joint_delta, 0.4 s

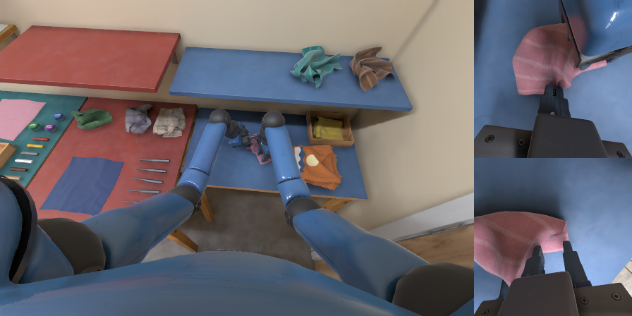R joints -17 27 74 3 -100 80, 572 -55 832, -1 5 -100, -89 -46 -2, 31. L joints -10 26 71 26 -82 -80, 622 18 839, 17 -47 -87, -98 -4 -17, 2. Torso joints 674. Base. Camera 98 7 1584, 51 6 -86, 11 -99 0

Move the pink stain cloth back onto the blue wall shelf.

R500496487500517499500 L518503490544496476498 B500500500
